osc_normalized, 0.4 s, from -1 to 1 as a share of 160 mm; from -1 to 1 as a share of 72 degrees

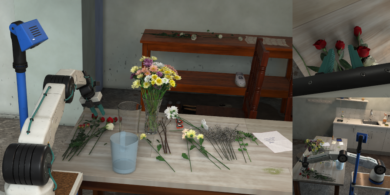R 290 870 55, 36 28 -89, 92 -24 30, 34. Camera 707 -1251 1000, -8 93 -37, 99 10 3

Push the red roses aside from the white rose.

[0.087, -0.159, 0.084, 0.055, 0.171, -0.203, 0.22]
